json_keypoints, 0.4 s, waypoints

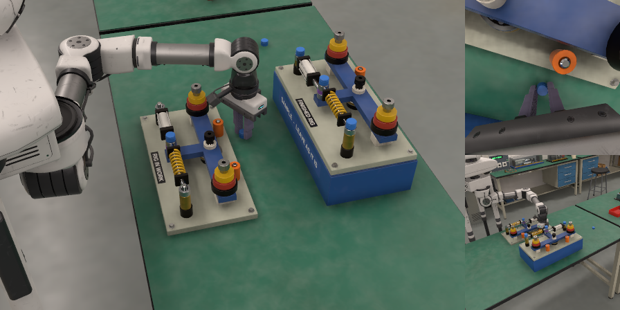R 729 175 816, -1 0 -100, -27 96 0, 21. Base. Camera 118 -864 1837, 36 65 -67, 87 -49 -1
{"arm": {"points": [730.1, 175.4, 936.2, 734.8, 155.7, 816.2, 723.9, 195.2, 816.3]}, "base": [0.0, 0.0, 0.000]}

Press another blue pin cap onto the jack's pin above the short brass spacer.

{"arm": {"points": [724.6, 180.1, 979.4, 726.7, 170.6, 859.4, 721.2, 189.8, 859.4]}, "base": [0.2, 0.1, 0.000]}
